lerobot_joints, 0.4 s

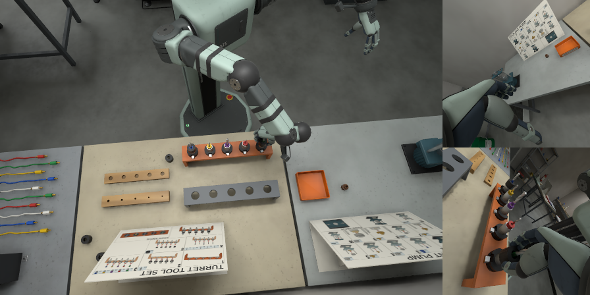R joints 108 -17 -6 56 -59 -87 -136, 474 -96 148, -1 -1 -100, -91 -41 1, 29, tips 12 18 105, 20 59 105, 6 60 106, -8 34 55. L joints 156 -14 -59 124 -56 -11 -15, 429 346 354, 0 0 -100, -100 0 0, 81, tips 13 10 103, 18 -89 104, 3 -89 105, -11 -90 102. Torso joints 759. Base. Camera 664 -445 1087, -27 20 -94, 60 80 0
{"right_j1.pos": 108.0, "right_j2.pos": -16.6, "right_j3.pos": -6.3, "right_j4.pos": 55.7, "right_j5.pos": -58.9, "right_j6.pos": -86.9, "right_j7.pos": -135.7, "right_grip.pos": 36, "right_thumb_x.pos": 12.1, "right_thumb_y.pos": 18.0, "right_thumb_z.pos": 104.6, "right_index_x.pos": 20.2, "right_index_y.pos": 58.8, "right_index_z.pos": 105.4, "right_middle_x.pos": 5.7, "right_middle_y.pos": 60.0, "right_middle_z.pos": 105.8, "right_ring_x.pos": -8.2, "right_ring_y.pos": 34.0, "right_ring_z.pos": 55.5, "left_j1.pos": 155.7, "left_j2.pos": -14.4, "left_j3.pos": -59.0, "left_j4.pos": 123.8, "left_j5.pos": -56.1, "left_j6.pos": -11.0, "left_j7.pos": -15.1, "left_grip.pos": 100, "left_thumb_x.pos": 12.6, "left_thumb_y.pos": 10.3, "left_thumb_z.pos": 103.3, "left_index_x.pos": 17.7, "left_index_y.pos": -89.0, "left_index_z.pos": 104.3, "left_middle_x.pos": 3.4, "left_middle_y.pos": -89.5, "left_middle_z.pos": 105.3, "left_ring_x.pos": -10.5, "left_ring_y.pos": -90.1, "left_ring_z.pos": 102.1, "t1.pos": 759.3, "forward.pos": 0.0, "left.pos": 0.0, "turn_left.pos": 0.0}

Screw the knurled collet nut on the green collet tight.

{"right_j1.pos": 111.8, "right_j2.pos": -1.5, "right_j3.pos": 6.6, "right_j4.pos": 66.8, "right_j5.pos": -43.0, "right_j6.pos": -74.2, "right_j7.pos": -113.2, "right_grip.pos": 15, "right_thumb_x.pos": 14.4, "right_thumb_y.pos": 35.3, "right_thumb_z.pos": 100.4, "right_index_x.pos": 19.2, "right_index_y.pos": 51.8, "right_index_z.pos": 103.4, "right_middle_x.pos": 4.7, "right_middle_y.pos": 50.0, "right_middle_z.pos": 102.8, "right_ring_x.pos": -8.2, "right_ring_y.pos": 34.0, "right_ring_z.pos": 51.2, "left_j1.pos": 155.7, "left_j2.pos": -14.4, "left_j3.pos": -59.1, "left_j4.pos": 123.9, "left_j5.pos": -56.1, "left_j6.pos": -11.0, "left_j7.pos": -15.2, "left_grip.pos": 100, "left_thumb_x.pos": 12.6, "left_thumb_y.pos": 10.3, "left_thumb_z.pos": 103.3, "left_index_x.pos": 17.7, "left_index_y.pos": -89.0, "left_index_z.pos": 104.3, "left_middle_x.pos": 3.4, "left_middle_y.pos": -89.5, "left_middle_z.pos": 105.3, "left_ring_x.pos": -10.5, "left_ring_y.pos": -90.1, "left_ring_z.pos": 102.1, "t1.pos": 759.3, "forward.pos": 0.1, "left.pos": 0.0, "turn_left.pos": 0.0}
